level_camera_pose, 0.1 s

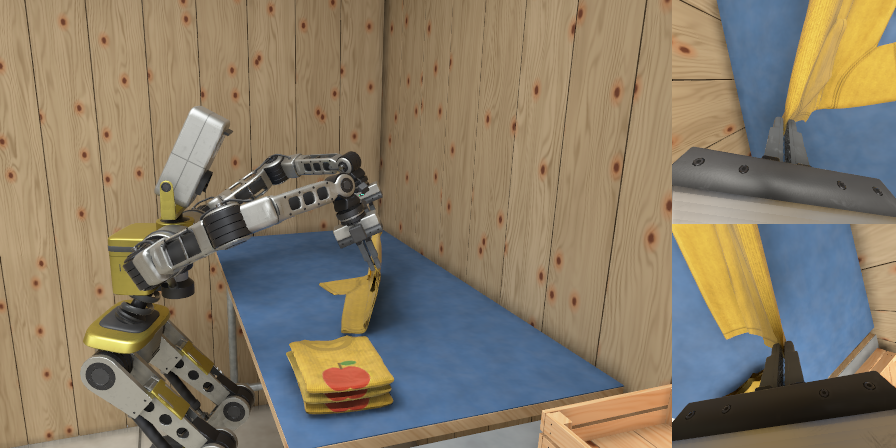R 98 427 1266, 42 90 -3, 90 -43 -8, 5. L 129 427 1663, 42 91 -3, -90 42 7, 5. Base. Camera 611, 0 25 97, 100 -1 0
R524607566542590497590457492005 L532607666542591497410542507005 B500500500

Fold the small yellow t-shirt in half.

R523608566543590496590457493007 L531608666543590496410543507006
